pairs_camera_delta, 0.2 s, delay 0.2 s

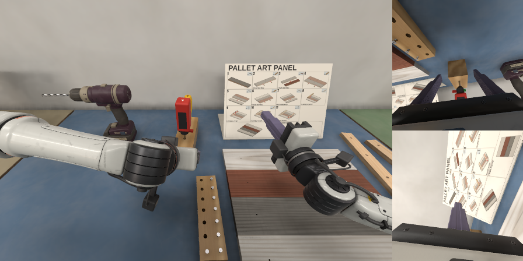R 220 -47 492, -10 -64 76, 0 77 64, 0. L -51 71 495, 8 9 99, -99 -7 9, 100. Base. Head 0 40. Camera 456, 0 -77 -64

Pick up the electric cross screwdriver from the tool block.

R: position x=+0 y=+0 z=+0 rotation rx=+0.1 ry=+0.0 rz=+0.0 | L: position x=+5 y=+6 z=+58 rotation rx=+0.4 ry=-0.1 rz=+0.0 grip=-10 | base forward=+0 left=+0 turn_left=+0.0 | head pan=-0.1 tilt=+0.0
